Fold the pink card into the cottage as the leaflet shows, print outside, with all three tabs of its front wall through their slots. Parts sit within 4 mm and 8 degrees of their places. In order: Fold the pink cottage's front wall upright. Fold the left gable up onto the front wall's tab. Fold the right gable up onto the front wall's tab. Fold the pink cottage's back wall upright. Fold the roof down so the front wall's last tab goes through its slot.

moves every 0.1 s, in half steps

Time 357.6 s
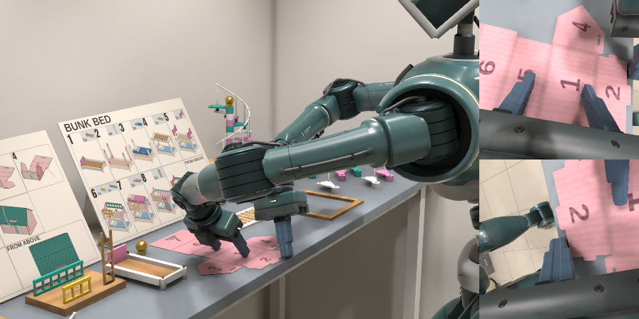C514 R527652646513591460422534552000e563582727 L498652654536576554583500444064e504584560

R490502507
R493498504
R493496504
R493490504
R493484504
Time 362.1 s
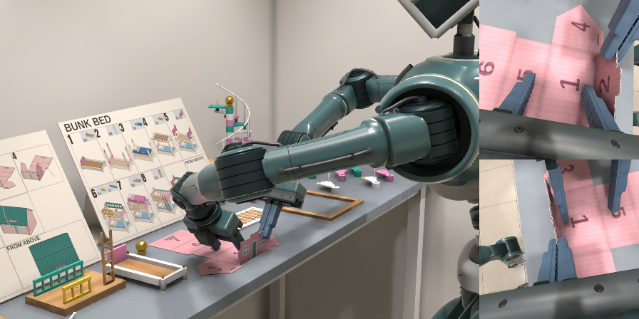C514 R514645655469582452415499553001e574577739 L497652654536576554583500445064e504584560

R501500497 L498494492501498497460
R502500499 L490476482505498496460
R500500500 L479466454510498497460
L472470427510498497460
L476482407505500496460
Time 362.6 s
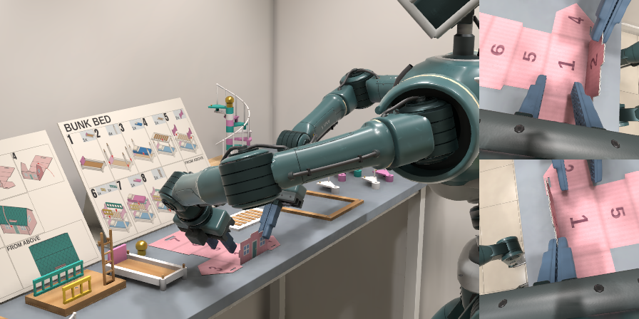C514 R514644655470582451415500553001e574577739 L493646643537572559584500446031e506583550

R500498500 L489490401503500497464
R500486500 L521496409e534486422
R500470500 L549498423e537482425
R499442498 L547500451
R499422498e504456507 L526500477
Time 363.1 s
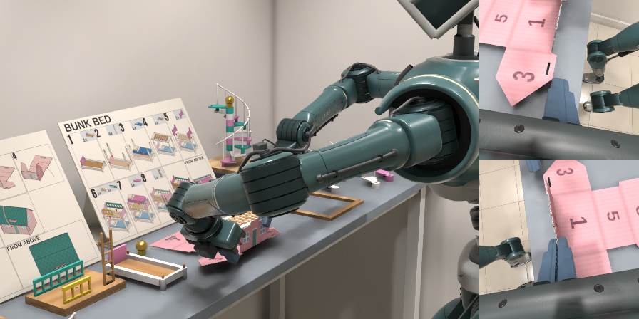C514 R514635655469582451415500553001e575574740 L500645624538571560584500446000e515580531

R500432500e504460505
R500456500e503474501 L497502503
R500480500 L481502512
R500494500498500501500 L473500519
L478498516
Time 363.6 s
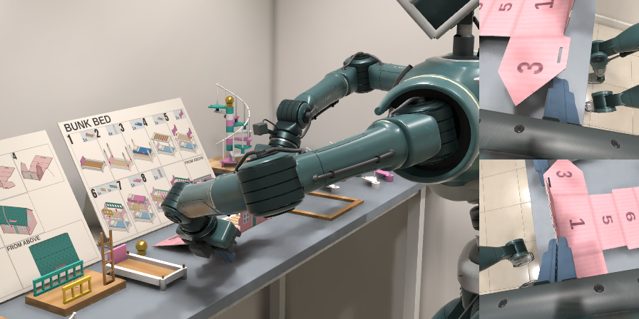C514 R515627655470582451415500553001e576568741 L497645626538571559584500446000e514581533

R500502500
L498500501502500499500
hold
L500502500500500500500
R500504500
